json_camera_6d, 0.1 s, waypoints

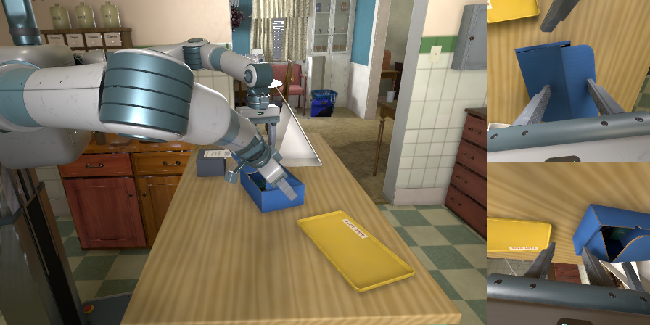R 119 73 879, 48 51 71, -45 -55 70, 60. L 43 -16 999, -1 93 38, -95 11 -29, 82. Base. Camera 523, -3 -92 -39
{"right": {"position": [0.119, 0.073, 0.879], "rotation": [-0.751, 0.660, 0.033, -0.454, -0.552, 0.700], "gripper": 0.060}, "left": {"position": [0.043, -0.016, 0.999], "rotation": [0.309, 0.359, -0.881, -0.951, 0.112, -0.288], "gripper": 0.082}, "base": [0.000, 0.000, 0.000]}

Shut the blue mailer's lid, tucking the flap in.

{"right": {"position": [0.148, 0.071, 0.883], "rotation": [-0.859, 0.509, -0.060, -0.426, -0.643, 0.637], "gripper": 0.060}, "left": {"position": [0.043, -0.016, 0.999], "rotation": [0.322, 0.354, -0.878, -0.947, 0.123, -0.297], "gripper": 0.081}, "base": [-0.001, -0.001, 0.000]}
